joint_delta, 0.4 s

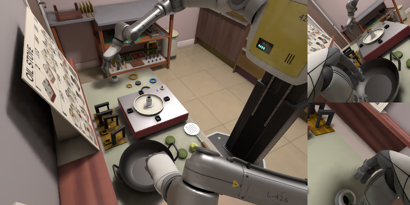R joints 23 78 -43 90 80 -33 0, 607 -570 82, 0 1 -100, 97 26 0, 51, tips 13 17 134, 26 85 136, 7 85 135, -11 43 71. L joints 55 48 -51 86 110 -62 -57, 667 140 158, 0 -20 -98, 1 98 -20, 26, tips 15 -30 134, 25 -71 135, 7 -72 135, -11 -43 71. Torso joints 794. Base. Camera 799 350 699, -32 -64 -69, -90 44 1

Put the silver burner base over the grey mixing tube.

R503497501488508498485500t500499500i500500500m500500500r500500500 L500500500500500500500501t500500500i500500500m500500500r500500500 B500500500
